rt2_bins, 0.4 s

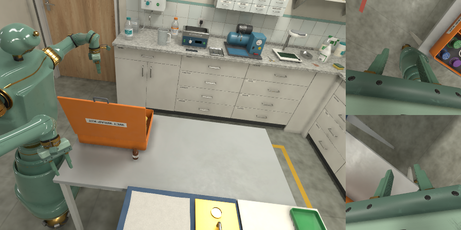R 409 -357 156, 27 -22 -94, -64 -77 -1, 46. L 317 389 241, 8 3 -100, 34 -94 0, 61. Base. Camera 823 -903 941, 1 79 -62, 99 7 11

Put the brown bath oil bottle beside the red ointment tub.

0 128 128 128 128 128 128 149 128 128 128 128 128 128 114 158 112 128
